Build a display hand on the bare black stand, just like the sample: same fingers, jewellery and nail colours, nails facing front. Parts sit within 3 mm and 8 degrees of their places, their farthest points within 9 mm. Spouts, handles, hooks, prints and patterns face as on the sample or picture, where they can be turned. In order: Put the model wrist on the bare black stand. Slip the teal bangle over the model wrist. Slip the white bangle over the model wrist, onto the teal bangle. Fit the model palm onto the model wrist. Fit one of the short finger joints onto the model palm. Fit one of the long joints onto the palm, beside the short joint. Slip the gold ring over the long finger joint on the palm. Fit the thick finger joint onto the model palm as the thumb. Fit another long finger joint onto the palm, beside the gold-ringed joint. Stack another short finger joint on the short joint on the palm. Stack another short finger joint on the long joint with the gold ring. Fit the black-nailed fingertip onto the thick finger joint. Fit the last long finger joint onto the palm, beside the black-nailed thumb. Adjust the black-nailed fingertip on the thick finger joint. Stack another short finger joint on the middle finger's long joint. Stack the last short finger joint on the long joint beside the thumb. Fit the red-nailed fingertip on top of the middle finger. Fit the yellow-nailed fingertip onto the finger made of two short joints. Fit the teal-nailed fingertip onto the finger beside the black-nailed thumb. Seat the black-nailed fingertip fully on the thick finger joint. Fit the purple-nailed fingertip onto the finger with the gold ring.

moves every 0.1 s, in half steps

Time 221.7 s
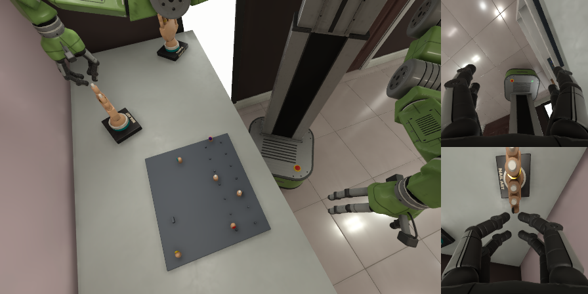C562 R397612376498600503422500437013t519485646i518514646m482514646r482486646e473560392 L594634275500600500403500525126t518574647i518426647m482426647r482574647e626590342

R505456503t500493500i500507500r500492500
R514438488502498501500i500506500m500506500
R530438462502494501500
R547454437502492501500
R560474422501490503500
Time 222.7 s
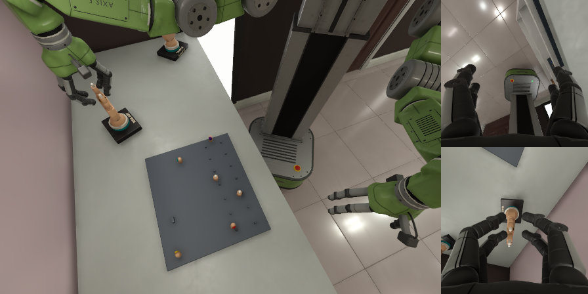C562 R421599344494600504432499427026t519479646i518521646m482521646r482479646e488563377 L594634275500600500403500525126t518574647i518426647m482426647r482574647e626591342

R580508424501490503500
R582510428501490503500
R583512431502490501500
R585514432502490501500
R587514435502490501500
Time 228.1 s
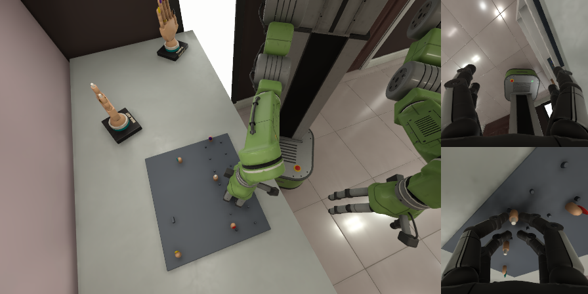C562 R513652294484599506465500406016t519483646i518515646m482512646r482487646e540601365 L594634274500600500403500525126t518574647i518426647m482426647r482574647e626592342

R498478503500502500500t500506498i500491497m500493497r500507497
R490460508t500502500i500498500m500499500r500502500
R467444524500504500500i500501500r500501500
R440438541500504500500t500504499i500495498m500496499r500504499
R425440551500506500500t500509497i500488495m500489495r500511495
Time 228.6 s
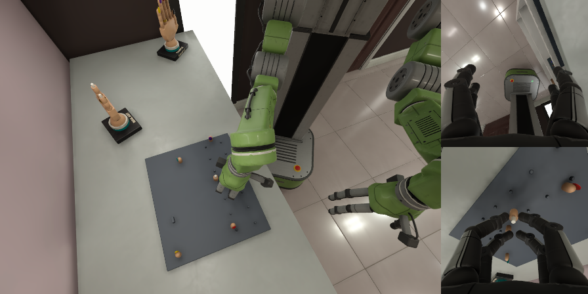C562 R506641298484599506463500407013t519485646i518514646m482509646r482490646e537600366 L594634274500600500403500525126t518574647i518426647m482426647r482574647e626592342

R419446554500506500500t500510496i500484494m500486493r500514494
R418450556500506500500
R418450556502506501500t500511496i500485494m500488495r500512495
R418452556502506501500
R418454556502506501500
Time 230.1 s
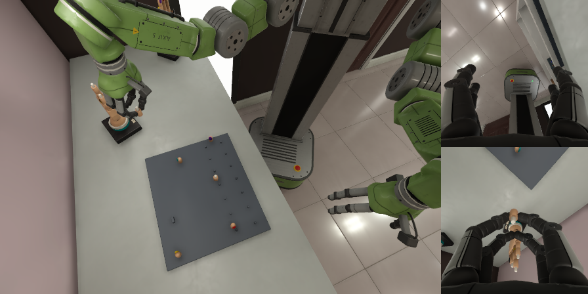C562 R440607342486599508448500414010t519486646i518512646m482505645r482494645e505577378 L594634275500600500403500525126t518574647i518426647m482426647r482574647e626592342

R419462559501506503500
R419462559499506502500
R417462558499506502500
R417464558501506503500
R420470557501504503500
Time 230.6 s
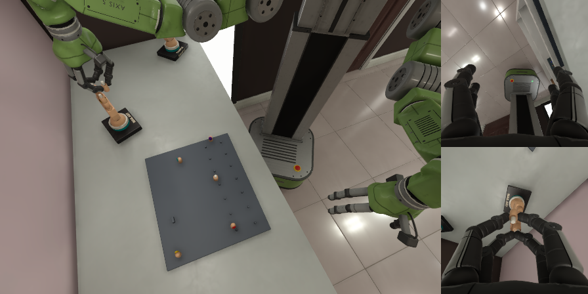C562 R417598357487599510444501417010t519486646i518512646m482505645r482494645e489568381 L594634275500600500403500525126t518574647i518426647m482426647r482574647e626592342

R424474553499504502500
R443490541499504502500
R466508526
R488514512
R501510503
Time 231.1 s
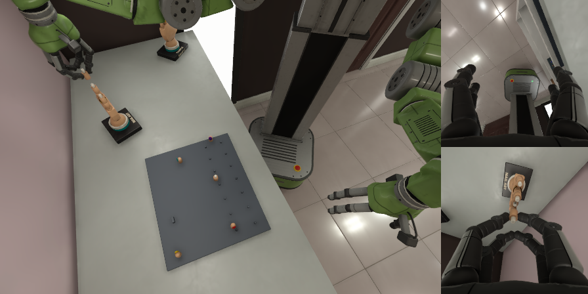C562 R403597366487599510442500419010t519486646i518512646m482505645r482494645e480563385 L594634275500600500403500525126t518574647i518426647m482426647r482574647e626592342

hold
hold
hold
hold
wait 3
R506496501
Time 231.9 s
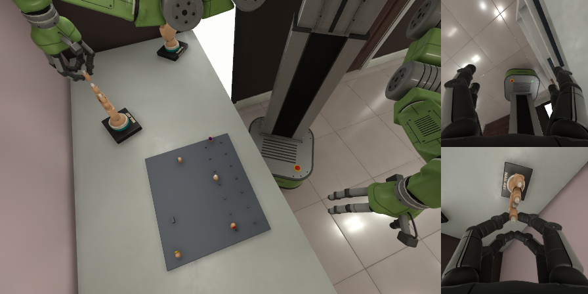C562 R403598366486599510442500419010t519486646i518512646m482505645r482494645e480564385 L594634275500600500403500525126t518574647i518426647m482426647r482574647e626592342

hold
hold
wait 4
R500510500503500499500
R498524499504502498500
R498530499
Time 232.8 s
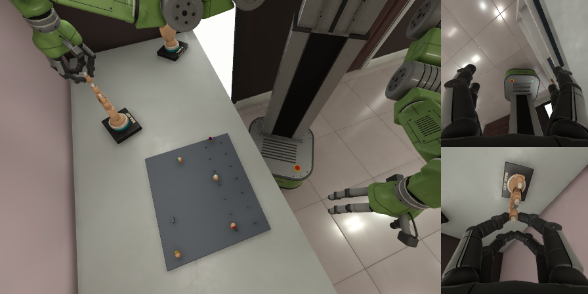C562 R403600366487599511441502419010t519486646i518512646m482505645r482494645e480564384 L594634275500600500403500525126t518574647i518426647m482426647r482574647e626592342

R502528501
R504524498500500500500
R507520497
R507516497
R504514500
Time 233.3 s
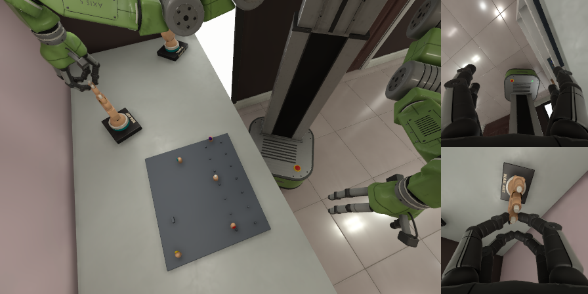C562 R403606365488599511441502419010t519486646i518512646m482505645r482494645e480566384 L594634275500600500403500525126t518574647i518426647m482426647r482574647e626592342

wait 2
Rt500508497i500489496m500491496r500509496
R502504504t500503499i500496499m500497499r500503499
R502502504t500499500i500501500m500501500r500499500
R503500502t500499500i500501500m500501500r500499500
R503498502t500498500i500502500m500502500r500498500
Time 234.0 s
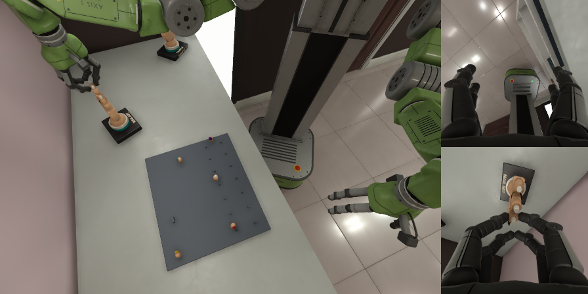C562 R403607365488599512441502419013t519485646i518513646m482507645r482492645e480567384 L594634275500600500403500525126t518574647i518426647m482426647r482574647e626592342

R503492502t500498500i500502500m500502500r500498500
R505476503t500494500i500506500m500507500r500492500
R506458501t500494500i500506500m500512501r500489501
R516446493t500497500m500511501r500490501
R530444481i500503501m500508501r500493501
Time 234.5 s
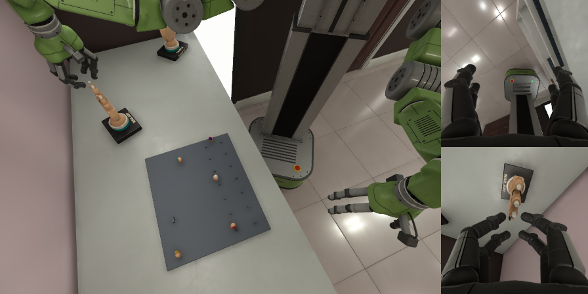C562 R404600364488599511441502419025t519478647i518519646m482517646r482483646e480564383 L594634275500600500403500525126t518574647i518426647m482426647r482574647e626592342

R556472461
R580502440m500502500
R593524434
R594530435500500500500
R595536438
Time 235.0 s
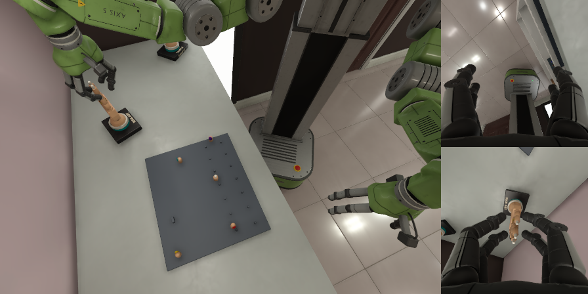C562 R423600349487598511441502419026t519479647i518521647m482521646r482480646e492570377 L594634274500600500403500525126t518574647i518426647m482426647r482574647e626592342

R594536440
R593538441
R592540443500500500500
R594542444
R594542444
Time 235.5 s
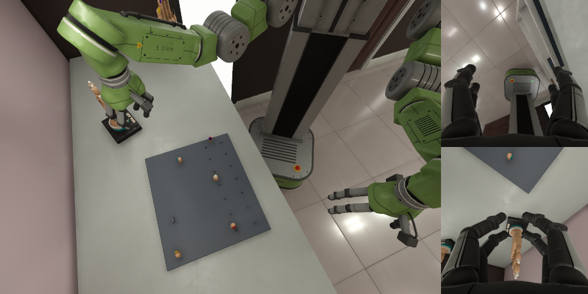C562 R447611333486598511441501419026t519479647i518521647m482521646r482480646e509580373 L594634275500600500403500525126t518574647i518426647m482426647r482574647e626592342

R594542447498500499500
R593544448
R594544451
R594544451
R595546454
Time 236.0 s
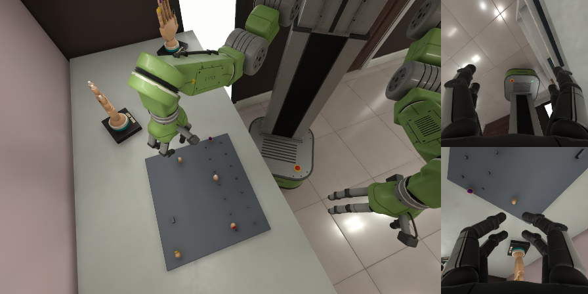C562 R471623319486598511441501419026t519479647i518521647m482521646r482480646e522589371 L594634275500600500403500525126t518574647i518426647m482426647r482574647e626592342

R592548455
R591548456497500501500
R584548461
R565544473
R542536483
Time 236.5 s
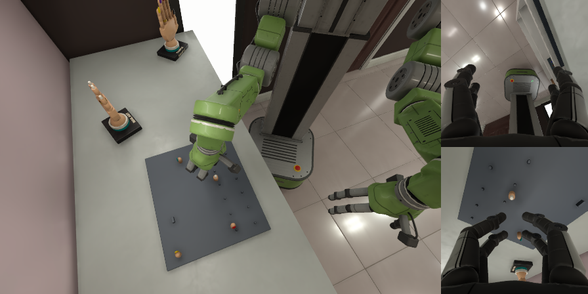C562 R493636308486598510441500419026t519479647i518521647m482521646r482480646e532598369 L594634274500600500403500525126t518574647i518426647m482426647r482574647e626592342

R522524494
R508514498
hold
hold
hold
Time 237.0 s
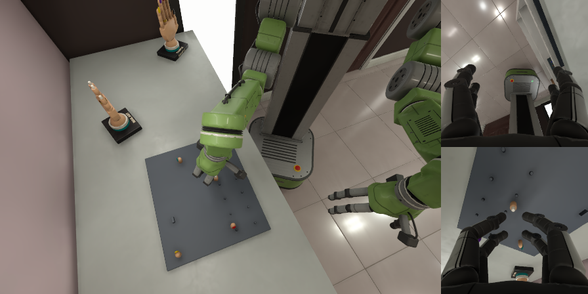C562 R495640307486599510441500419026t519479647i518521647m482521646r482480646e533600369 L594634275500600500403500525126t518574647i518426647m482426647r482574647e626592342

R501498503
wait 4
R500498504
hold
hold
R502498501
Re502466501
hold
hold
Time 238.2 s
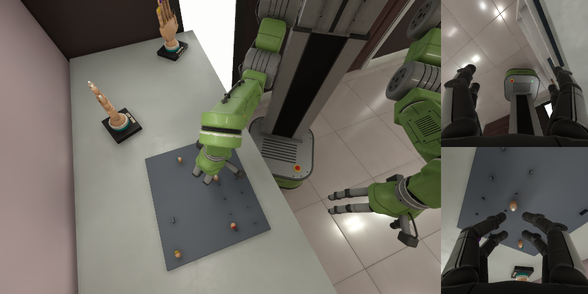C562 R495640307486599510441500419026t519479647i518521647m482521646r482480646e533600369 L594634274500600500403500525126t518574647i518426647m482426647r482574647e626592342

R501516503
R502536504502498501500
R502546504
R502546504
R501532503
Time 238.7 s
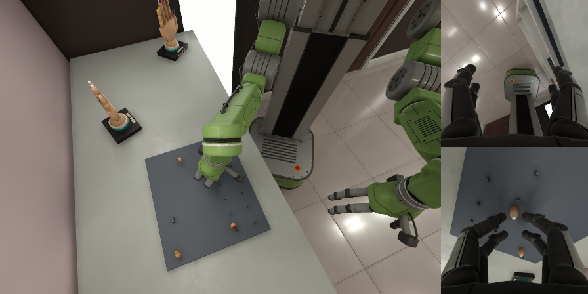C562 R495649308486598511442501419026t519479647i518521647m482521646r482480646e534603371 L594634274500600500403500525126t518574647i518426647m482426647r482574647e626592342

R501516503
hold
hold
hold
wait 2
R500498500t500505500i500494500m500495500r500505500
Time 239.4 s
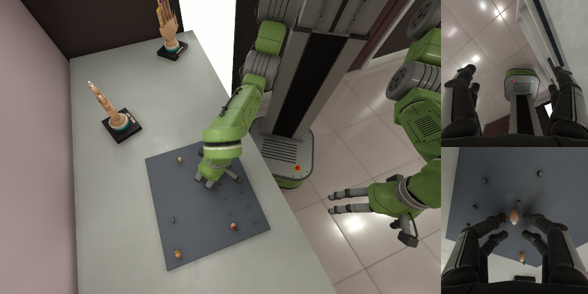C562 R495651308486598511442500419026t519479647i518521647m482521646r482480646e534603371 L594634274500600500403500525126t518574647i518426647m482426647r482574647e626592342

Rt500510500m500490500r500510500
Rt500505500
Rt500505500i500494500m500495500r500504500
R502498501t500502499i500496498m500498499r500501499
Rt500507497i500490496m500493497r500506497
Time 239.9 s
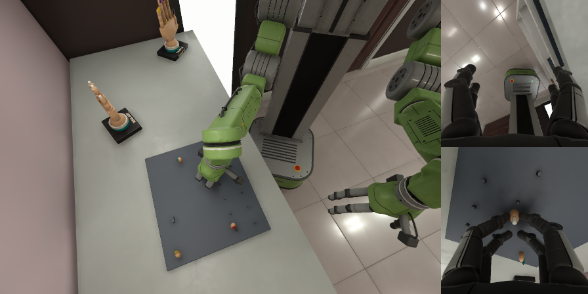C562 R495651307486598511442500419013t519486647i518515647m482512646r482488646e534603371 L594634275500600500403500525126t518574647i518426647m482426647r482574647e626592342

Rt500511495i500485493m500488494r500513494
R501496503t500511495i500484493m500487494r500513494
R500480504t500511496r500510496
R493460508i500484494
R471442522
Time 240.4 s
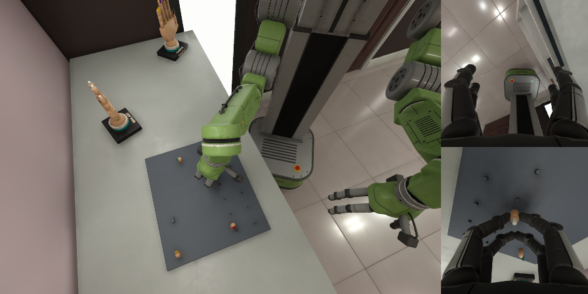C562 R494648308486598511442500419010t519488646i518514646m482506643r482494643e533603371 L594634274500600500403500525126t518574647i518426647m482426647r482574647e626592342

R445434537
R430434547500500500500
R426438549
R425444551
R424446553
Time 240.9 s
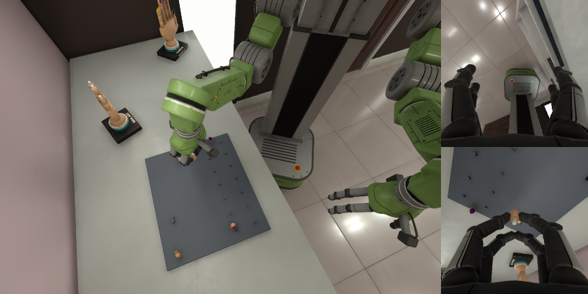C562 R477632319486598510442500418010t519488646i518514646m482506643r482494643e526597373 L594634275500600500403500525126t518574647i518426647m482426647r482574647e626592342

R422446553
R422448553
R424450553
R424450553
R422450553
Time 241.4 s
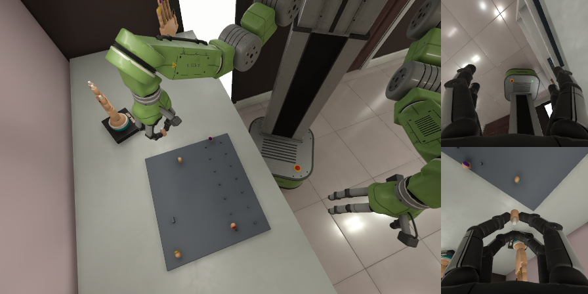C562 R456618333486598510442500418010t519488646i518514646m482506643r482494643e515587376 L594634275500600500403500525126t518574647i518426647m482426647r482574647e626592342

R422452553
R422452553
R422452553
R422452553
R421454555
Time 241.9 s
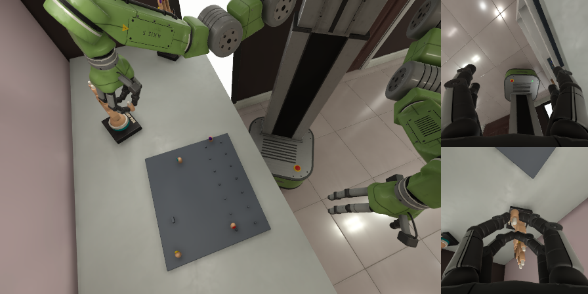C562 R434607347486598510442500418010t519488646i518514646m482506643r482494643e502577379 L594634275500600500403500525126t518574647i518426647m482426647r482574647e626592342

R422456556
R421456555
R421460555
R421462555
R421468555
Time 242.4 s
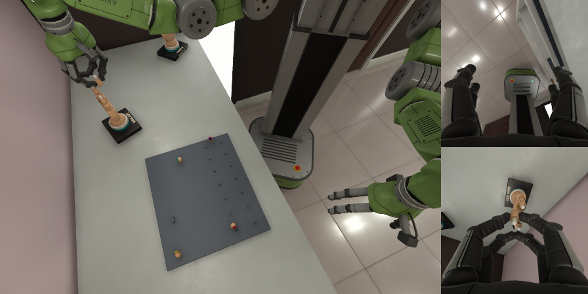C562 R412596361487599511442501419010t519488646i518514646m482506643r482494643e486566382 L594634275500600500403500525126t518574647i518426647m482426647r482574647e626592342

R427476552
R452500537
R478522517
R495524504
R502514501
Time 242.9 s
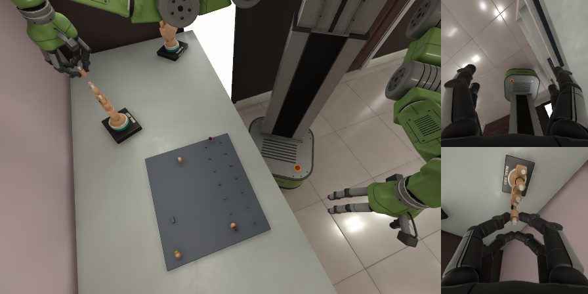C562 R400598369486598511442501418010t519488646i518514646m482506643r482494643e478562386 L594634275500600500403500525126t518574647i518426647m482426647r482574647e626592342

hold
hold
hold
hold
hold
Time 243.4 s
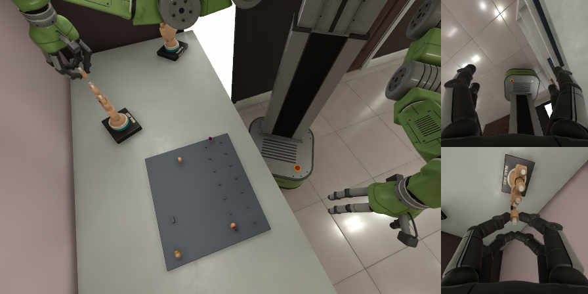C562 R400598369486598510442500418010t519488646i518514646m482506643r482494643e478563386 L594634275500600500403500525126t518574647i518426647m482426647r482574647e626592342

hold
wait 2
R506496501
hold
R506498501
hold
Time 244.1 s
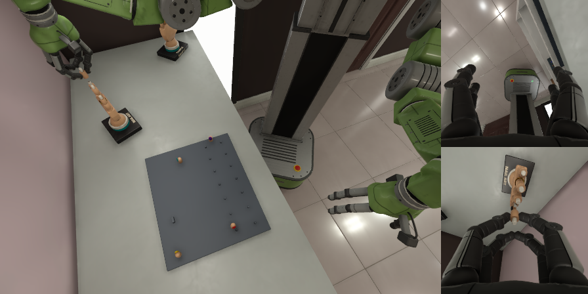C562 R401598369486598510442500418010t519488646i518514646m482506643r482494643e479563386 L594634275500600500403500525126t518574647i518426647m482426647r482574647e626592342

hold
R503496502
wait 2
R502512501500502500500
R501526498501502498500
R501530498
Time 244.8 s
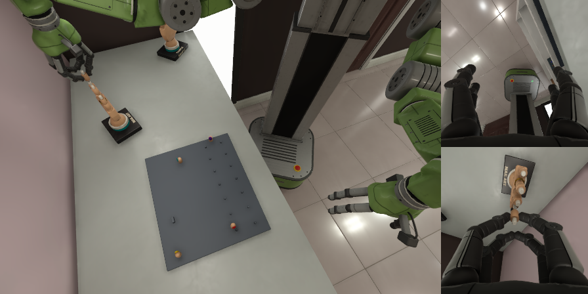C562 R401601369486598511441501419010t519488646i518514646m482506643r482494643e479564386 L594634275500600500403500525126t518574647i518426647m482426647r482574647e626592342

R502526501
R502526504
R501522505
R501516505
R503514502t500511495
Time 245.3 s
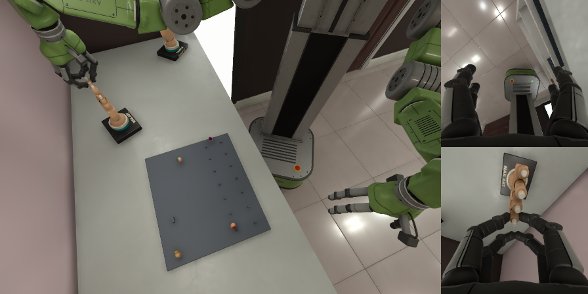C562 R400607369486598511441501419010t519488646i518513646m482506643r482494643e479567386 L594634275500600500403500525126t518574647i518426647m482426647r482574647e626592342

hold
R502510501
hold
hold
R505510503
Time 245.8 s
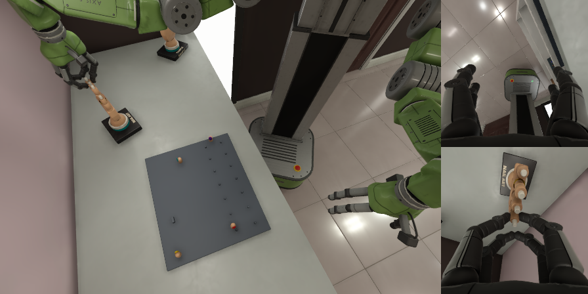C562 R400607369486598511441501419010t519488646i518513646m482506643r482494643e479567386 L594634275500600500403500525126t518574647i518426647m482426647r482574647e626592342

R506512501
R504514500
R503512502
hold
hold
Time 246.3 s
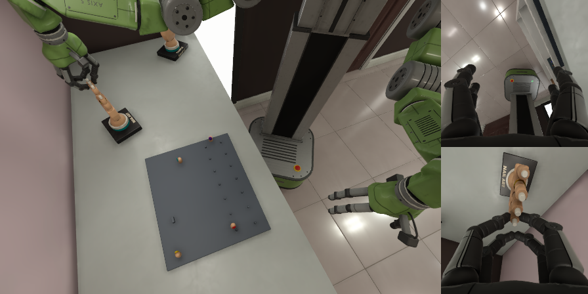C562 R400609369486598511441501419009t519488646i518513646m482506643r482494643e479567386 L594634275500600500403500525126t518574647i518426647m482426647r482574647e626592342

hold
R504506500t500506498i500492497m500496498r500504498
R504504500t500500501i500499500m500499500r500501500
R503502502t500499500i500501500m500501500r500499500
R503500502t500498500i500501500m500502500r500498500
R503494502t500498499i500502500m500502500r500498500
R503490502t500498500i500503500m500503500r500497500
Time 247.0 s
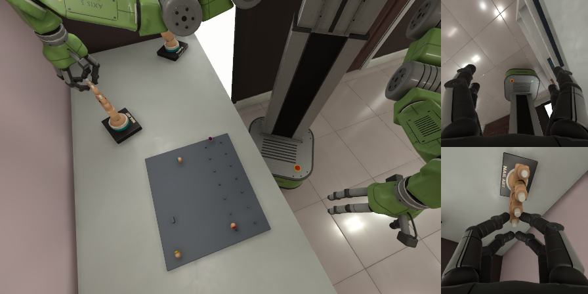C562 R400609369487598511441501419014t519485646i518516646m482508644r482492644e479567386 L594634274500600500403500525126t518574647i518426647m482426647r482574647e626592342

R503476502t500494500i500506500m500508501r500491501
R506460501t500495500i500504500m500510502r500490502
R506444501t500496500i500503500m500509502r500491502
R510438494500498500500m500506502r500494502
R536456470500494500500
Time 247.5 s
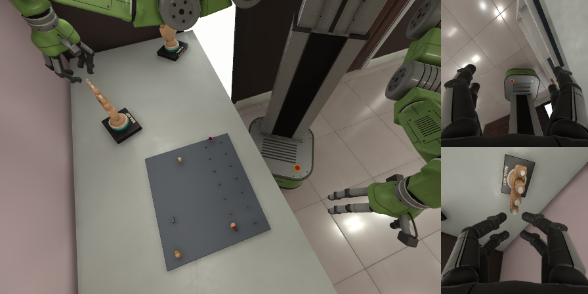C562 R401599368486598511442501419025t519480646i518520646m482519646r482482646e478563385 L594634275500600500403500525126t518574647i518426647m482426647r482574647e626592342

R565482446500490500500m500502501r500498501
R581502430499488502500
R583512426501486503500r500499500
R585520427502486501500
R584522429500486500500
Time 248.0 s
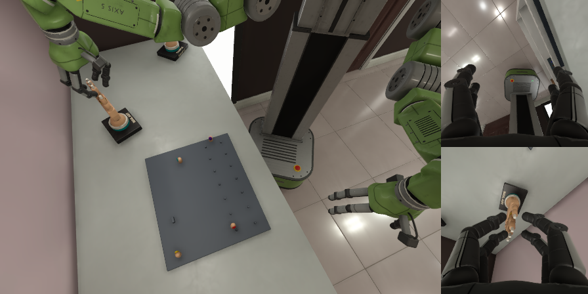C562 R419599351483598510451500413025t519480646i518521646m482520647r482480647e491571378 L594634274500600500403500525126t518574647i518426647m482426647r482574647e626592342

R581522430499486502500
R580524431499486502500
R580526431500488500500
R580526429500488500500
R580526429499486502500
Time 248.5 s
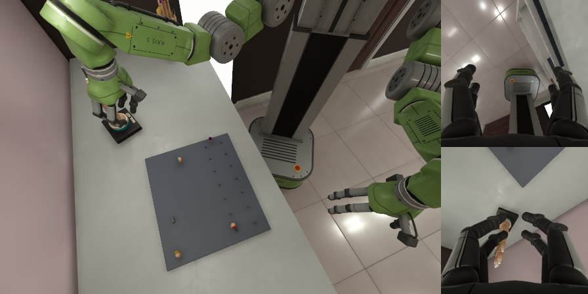C562 R439606332480598507462499408025t519480646i518521646m482520647r482479647e505579372 L594634275500600500403500525126t518574647i518426647m482426647r482574647e626592342

R580528431499486502500
R579528433499488502500
R578528432501488503500
R579528430501486503500
R579528430499486502500
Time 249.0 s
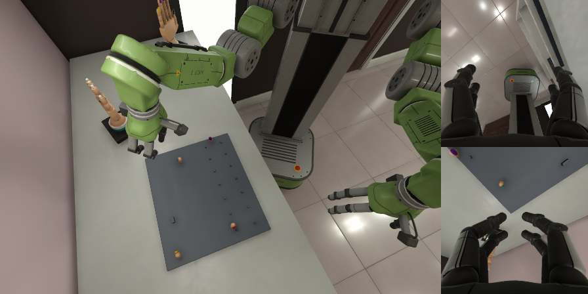C562 R460614313477597505474499404025t519480646i518521646m482520647r482479647e516586365 L594634275500600500403500525126t518574647i518426647m482426647r482574647e626592342

R580528431499486502500
R579530433501486503500
R578530432501488503500
R578532432499488502500
R578532432499486502500
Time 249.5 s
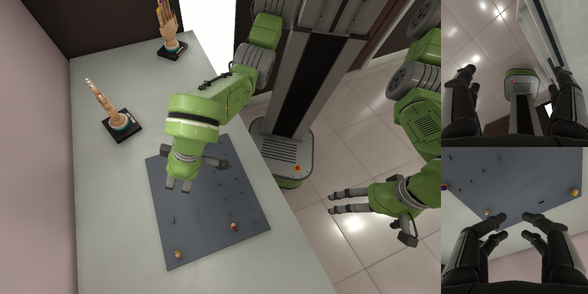C562 R480622294475597503485499401025t519480646i518521647m482520647r482479647e526589358 L594634274500600500403500525126t518574647i518426647m482426647r482574647e626592342

R577532434499486502500
R577534434499486502500
R577534434501486503500
R575536437500488504500
R568536440498488503500
